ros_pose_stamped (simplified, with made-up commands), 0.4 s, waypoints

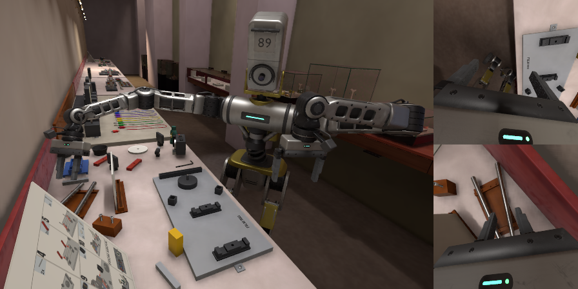R 568 -519 918, 44 17 -88, 35 -94 0, 40. L 381 199 1031, 0 0 -100, 50 -87 0, 110. Base. Camera 1008 204 1354, -86 -35 -38, -40 91 7
right_pose: {position: {x: 0.5680, y: -0.5190, z: 0.9177}, orientation: {x: -0.954, y: -0.172, z: -0.240, w: 0.044}}
right_gripper: {position: 0.0403}
left_pose: {position: {x: 0.3807, y: 0.1991, z: 1.0311}, orientation: {x: 0.966, y: 0.258, z: 0.000, w: 0.001}}
left_gripper: {position: 0.1100}
base: {forward: 0.0000, left: 0.0000, turn_left: 0.000}

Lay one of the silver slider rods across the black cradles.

right_pose: {position: {x: 0.6061, y: -0.5036, z: 0.8419}, orientation: {x: -0.955, y: -0.172, z: -0.240, w: 0.044}}
left_pose: {position: {x: 0.3807, y: 0.1989, z: 1.0312}, orientation: {x: 0.966, y: 0.258, z: 0.000, w: 0.001}}
